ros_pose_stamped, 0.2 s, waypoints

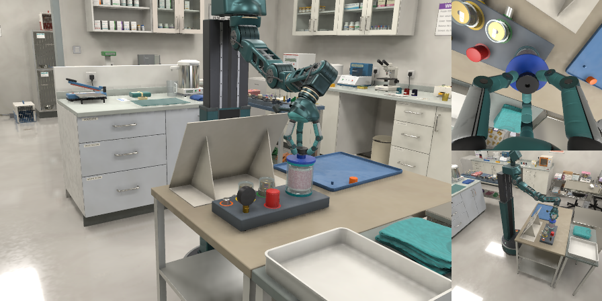R 662 -85 185, 0 0 -100, -8 100 0, 36, tips 0 -26 153, 23 14 153, -23 13 153. Base. Camera 1678 -803 508, -88 40 -26, 41 91 1
pose: {position: {x: 0.6623, y: -0.0847, z: 0.1853}, orientation: {x: 0.039, y: -0.999, z: -0.002, w: 0.001}}
gripper: {position: 0.0362}
thumb: {thumb_x: 0.0000, thumb_y: -0.0257, thumb_z: 0.1529}
index: {index_x: 0.0234, index_y: 0.0135, index_z: 0.1532}
middle: {middle_x: -0.0228, middle_y: 0.0132, middle_z: 0.1529}
base: {forward: 0.0000, left: 0.0000, turn_left: 0.000}

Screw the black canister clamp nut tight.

pose: {position: {x: 0.6631, y: -0.0845, z: 0.1846}, orientation: {x: 0.239, y: -0.971, z: -0.001, w: 0.002}}
gripper: {position: 0.0396}
thumb: {thumb_x: 0.0000, thumb_y: -0.0268, thumb_z: 0.1528}
index: {index_x: 0.0254, index_y: 0.0145, index_z: 0.1532}
middle: {middle_x: -0.0253, middle_y: 0.0146, middle_z: 0.1528}
base: {forward: 0.0001, left: 0.0000, turn_left: 0.000}
